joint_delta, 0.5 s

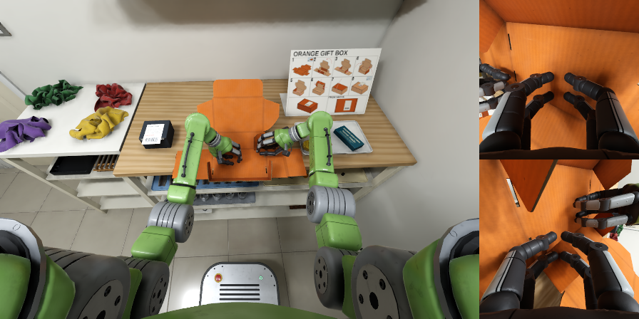R joints 9 11 48 35 87 -117 -49, 597 -92 929, 8 74 -67, 8 66 74, 5, tips 19 -10 146, 18 11 147, -18 8 146, -18 -10 147. L joints -7 6 42 59 68 -120 -29, 562 23 903, 7 -46 -88, -11 88 -47, 15, tips 18 15 145, 18 -16 147, -18 -16 147, -18 16 146. Torso joints 743. Base. Head 0 56. Camera 102 -2 1577, 56 0 -83, 0 -100 0

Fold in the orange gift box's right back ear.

R451509477510439569502507t500496500i500503499m500506501r500495500 L502503488495495509487512t500512505i500500500m500500500r500511503
